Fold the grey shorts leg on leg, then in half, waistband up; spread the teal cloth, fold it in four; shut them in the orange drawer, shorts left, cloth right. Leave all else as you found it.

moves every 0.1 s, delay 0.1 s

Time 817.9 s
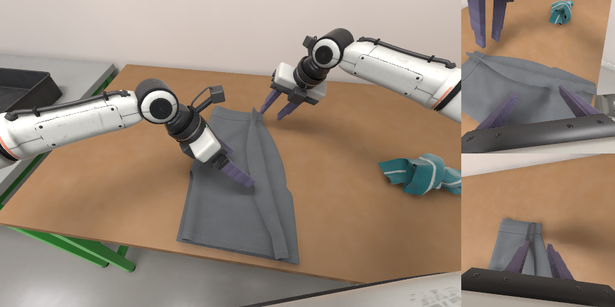C552 R531614382471590532593534488047e601552304 L507615331554584508542481411111e406554287 E491552

R490499491498498494500 L509497491492488500500
R490499490497498494506 L509497491492488500496
R491499490497498493500 L510498491492487500500e506494504
R491499491498498493506 L510499492492486500496
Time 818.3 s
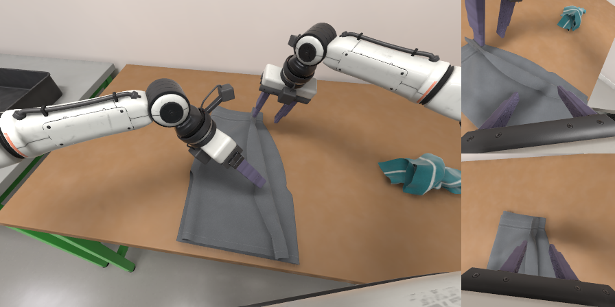C552 R526613377480594527597524490058e596550307 L512613327552585508559471425103e409552289 E491552

R491500492498497493500 L509499492492486500500
R492500492497498493506 L508499492491486501496
R493499493497498493500 L507498493491486501500
R494499493497498492505 L507498494491486500496
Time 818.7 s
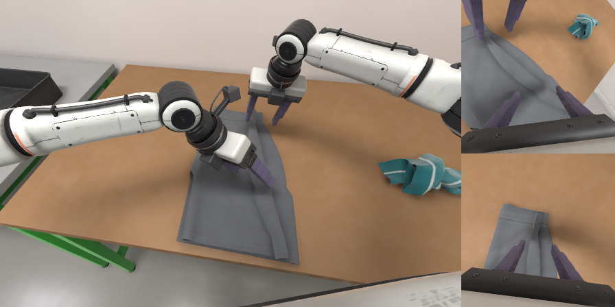C552 R523613373489597523599513493070e590548310 L516613323549587508574463444095e412551290 E491552

R495500493498498492500 L506499494492487500500
R495500494498498493506 L506500495492487500496
R497500495498498494500 L505500495492487500500
R497500496497498494505 L504500496492487500497
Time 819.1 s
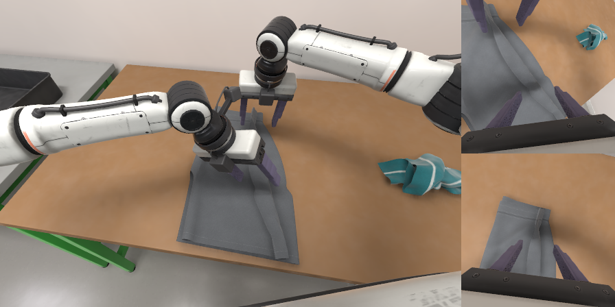C552 R521613370499598520600502496081e583547313 L518613321548588507583457465087e415551292 E491552

R498500497497498493500 L503500496492488500500
R498499497498498493504 L503500497492488501497
R499499497499498494500 L502500498493488501500
R500500498498498495505 L502500498494489500497
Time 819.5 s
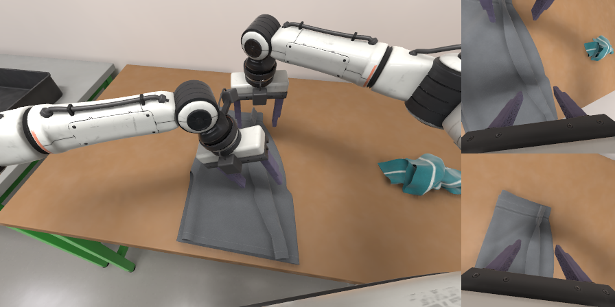C552 R520613369507598517600493498090e577545314 L520613319546588505588455484081e417551292 E491552

R500500499498499495500 L501500499494490500500e501497501
R500501499498499495500 L500500499494491500500
R501503499499499496500 L500502500495493500500
R501507499 L500507499497496500500
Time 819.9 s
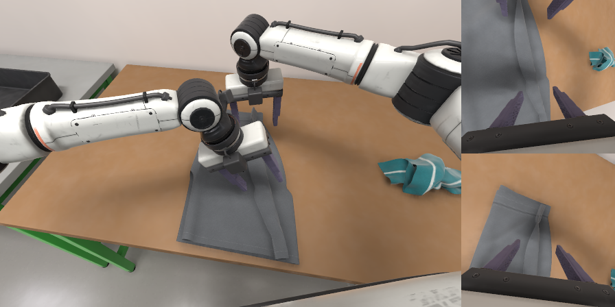C552 R520613368515598514599484501095e572545315 L520613319545589504589455504078e418551293 E491552

R500517500500499499500 L500514500499498500500
R500526500 L500521500
R500531500e496512499 L500526500
R500529500e497509499 L500525500
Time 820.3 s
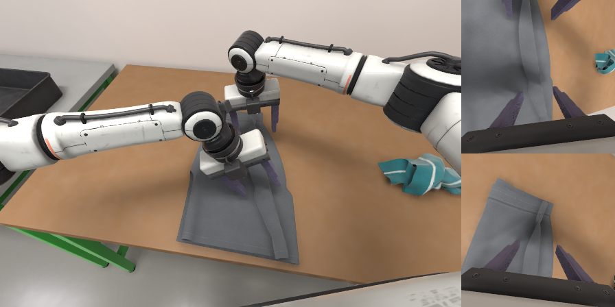C552 R520621368517598514598483502095e570548315 L520620319545589503589455508078e418554292 E491552

R499518500e498507499 L500515500
hold
R500500500 L500500500
hold
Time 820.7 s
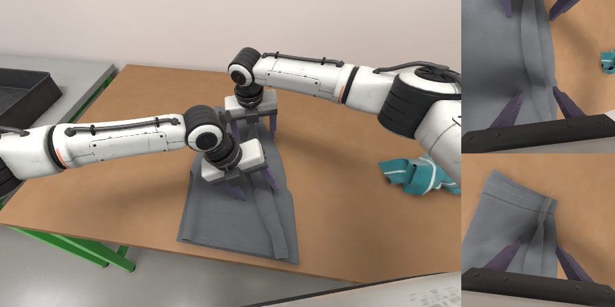C552 R520628368517598514598483502095e569551315 L520625319545589503589455507078e419557291 E491552

R501500500 L501500500
R504500500 L504500500
R507500500 L507500500
R509500500 L509500500
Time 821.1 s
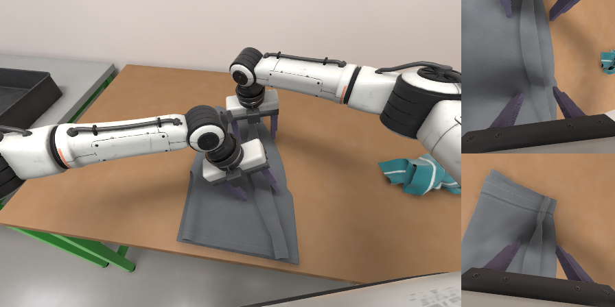C552 R521628368517598514599483502095e570551315 L521625319545589504589455507078e420557292 E491552

R509500500 L509500501
R509500499 L509499501
R509500500 L509499501
R509500500500501500500 L509500501
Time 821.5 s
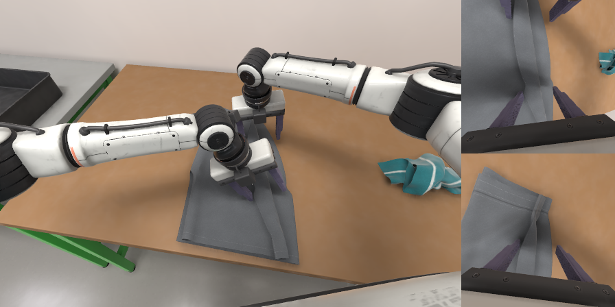C552 R525628368517598514599483502095e573551314 L525625319545589503589455507078e423558293 E491552

R508500500 L509500500
R509500500 L509500500
R509499500 L510500500
R509500500 L509500501
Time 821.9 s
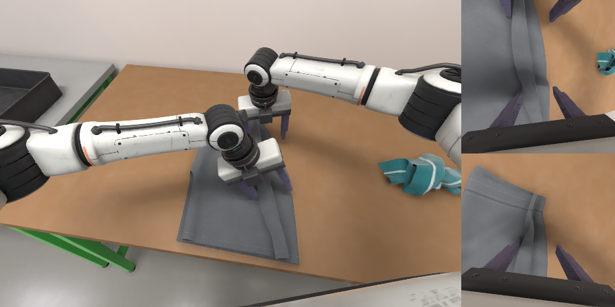C552 R529628368517598514599483501095e577551314 L529625319545589503589455507078e427558293 E491552

R509500500 L509499501
R509500500 L509499500
R508500499 L508500501e507496502
L505500501e505496502
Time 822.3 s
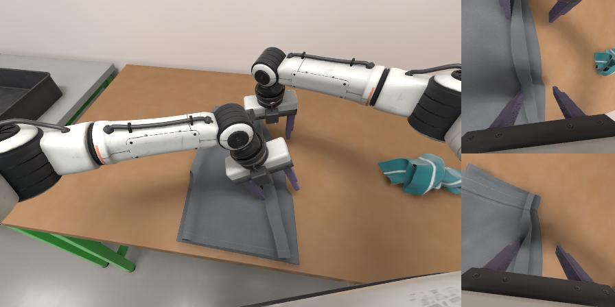C552 R533628368517598514599483501095e580551313 L533625320545589503589455507078e431558294 E491552

R501500500
hold
hold
hold
R509500500 L508500500
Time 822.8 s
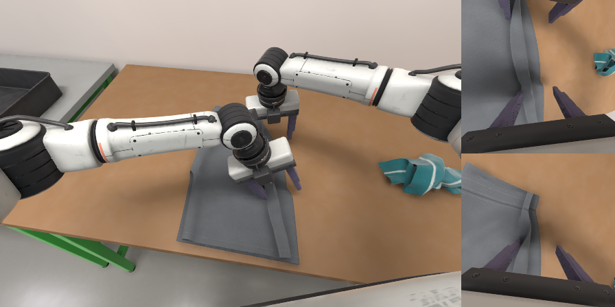C552 R533627368517598514599483501095e581550313 L534625320545589503589455507078e432557295 E491552

R516500499 L516500501
R519500499 L520500501
R518500499 L519500501
R518500500 L518500501
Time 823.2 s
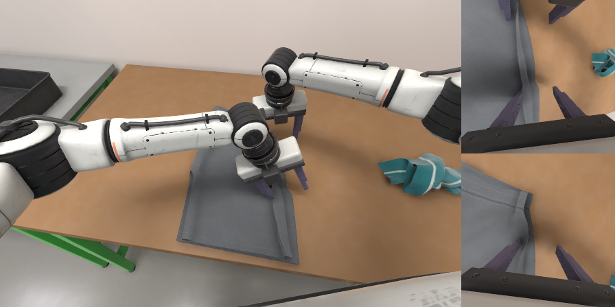C552 R539627368517598514599483501095e585550311 L539625320545589503589455507078e437557295 E491552

R516500500e511495497 L517500501
R515500499 L516500501
R514499499 L514500501501499500500
R512499499 L513500501
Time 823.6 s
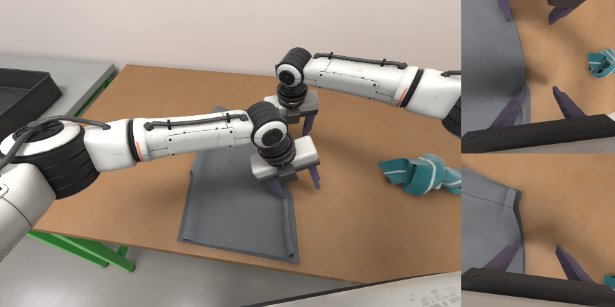C552 R546627368517598514599483501095e591549309 L547625320545589503589455507078e445558295 E491552

R512500500500500499500 L512500501
R510500500 L510500501
R508500499 L509500501
R506499499 L507500501
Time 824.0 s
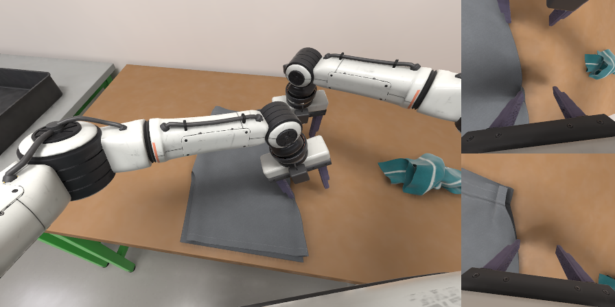C552 R551627368517597514598482501095e594549308 L552625321545589504589455508078e450558295 E491552

R504499500 L505499500
R502498500 L502499501
R501497500 L501498501
R501495500 L500495500
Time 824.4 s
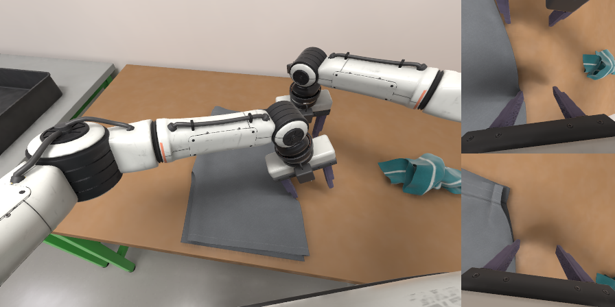C552 R553627367517597514598482501095e596548307 L554624321545589504589455508078e452557294 E491552

R500493500 L500492500
R500490500 L500490500
R500487500 L500488500
R500485500 L500485500e498491502
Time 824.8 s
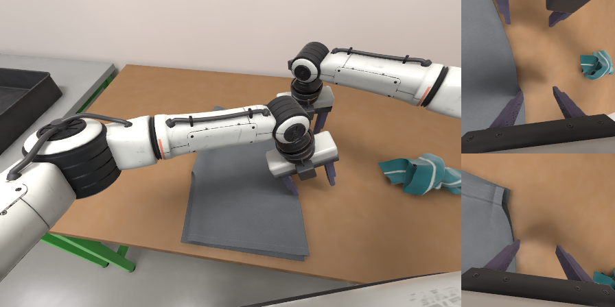C552 R553624367517597514598482501095e596547307 L554621321545589504589455508078e452556295 E491552

R500484500 L500484500e499488503
R500484500 L500484500
R500485500 L500484500
R500490500 L499490500
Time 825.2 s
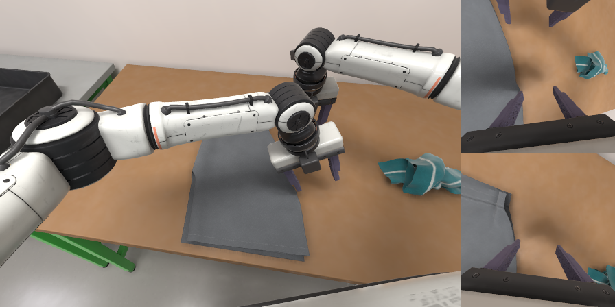C552 R553617367517597514598482501095e597545307 L554615321545589504589455508078e452552296 E491552

hold
R500500500 L500500500
hold
L499500500500501500497
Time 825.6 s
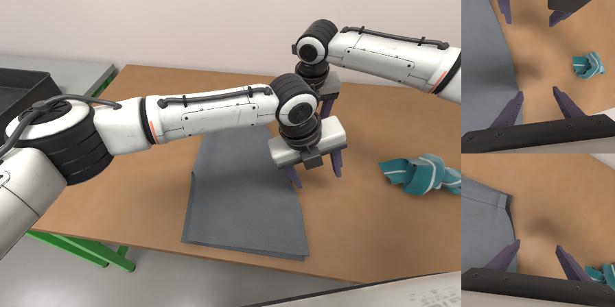C552 R553614367517597514598482501095e597544307 L554612321545589504589455508078e451551296 E491552

R500499499499498500500 L493499500501503501500
R500498498498496501496 L485498500502506502500
R500498497498495501500 L482497499503508503500
R500498497498494501493 L481497499503508504500
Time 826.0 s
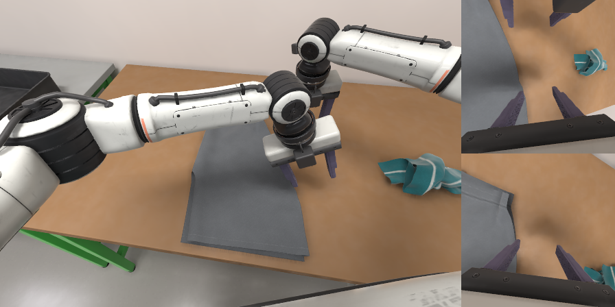C552 R553614367516598513598483505095e598543307 L549611321543590504590457501075e449550297 E491552

R500498497498494502500 L481497499503508504500
R500498496498494502494 L480498500503509504497
R500498496498494501500 L480498500503509504500
R500498496498494501497 L479498501504509504500
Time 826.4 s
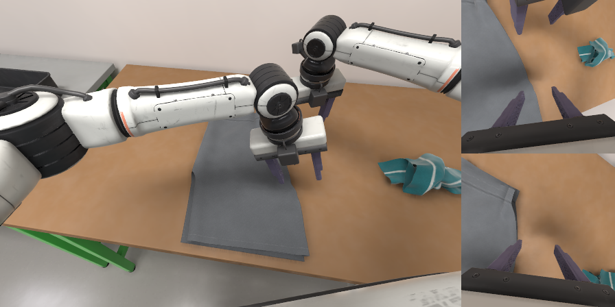C552 R553613365513598512598485515086e599543306 L541610321539592503592462487072e443548297 E491552

R500497496498494501500 L479498501504510504500
R500497496498493502496 L478498501504510505497e489490501
R500498495498493502500 L478498502504511505500
R500498495498493502496 L477498503504511505500
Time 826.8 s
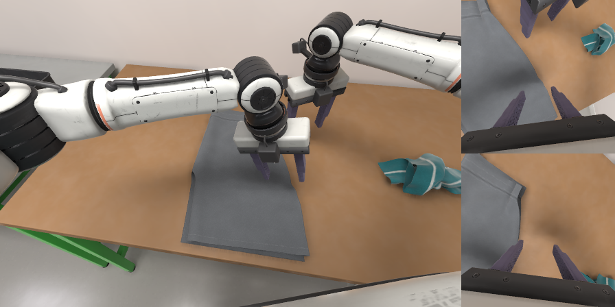C552 R553612363510599510596488525079e601543305 L532609321533594504591469471069e438545297 E491552

R500498495497492501500 L476498503504512506500
R500498495497492501496 L476498504504512506496
R500498494497492502500e504495498 L477499504504512506500
R500499494497491502496 L477499505505513506500
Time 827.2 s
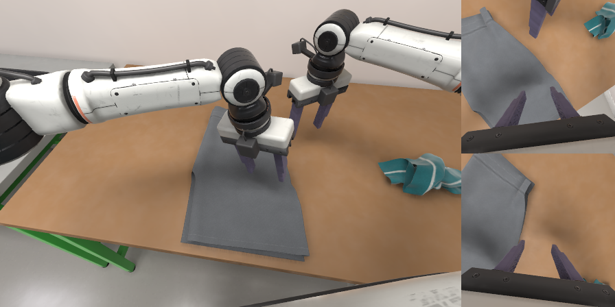C552 R553611361507599507593491535071e603543304 L523608323527596504587478456065e432543297 E491552

R500499494497491502500 L477498506505514506500
R500499493497491502496 L478499506505514506496
R500499493497491502500 L480500507505513506500
R500499493497490502497 L481499508505514506500
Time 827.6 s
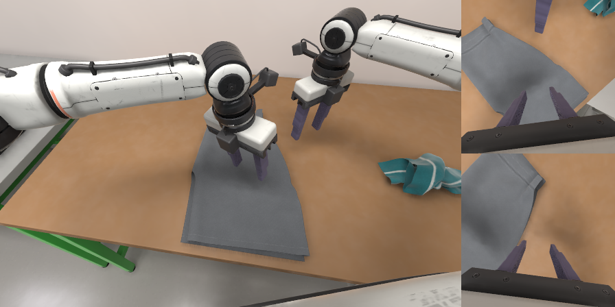C552 R553610358503600503587496549063e605541303 L512608325519598507576490435061e428540297 E491552

R500500493497489502500 L482499509505514506500e494491499
R500500493498489501500 L483500509503514505500e494491499
R499500493499488500500 L485501508501515504500e495495499
R497500493499486500500 L485501509500516504500e496499499
